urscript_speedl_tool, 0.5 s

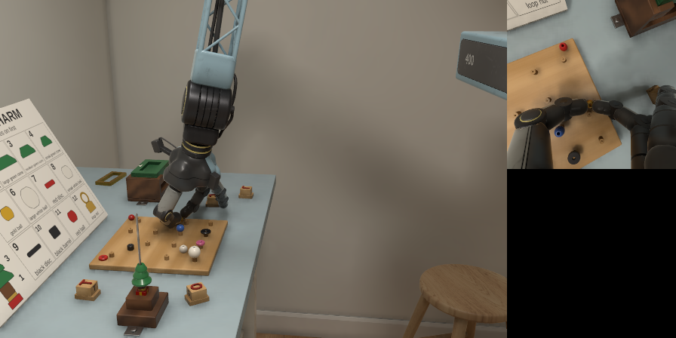R -155 439 1005, -25 93 27, 56 -9 83, 6, tips 0 -18 157, 30 116 164, 0 11 159, -30 113 167. Base. Camera 1261, 0 31 95, 100 0 0

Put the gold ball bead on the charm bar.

speedl(in_tool([0.005, -0.025, -0.117, 0.06, 0.25, -0.14]), a=5)
rq_move(251)
set_thumb([0.000, 0.002, 0.000])
set_index([0.000, 0.000, 0.000])
set_middle([0.000, 0.000, 0.000])
set_ring([0.000, -0.002, 0.000])
set_base([0.000, 0.000, 0.000])
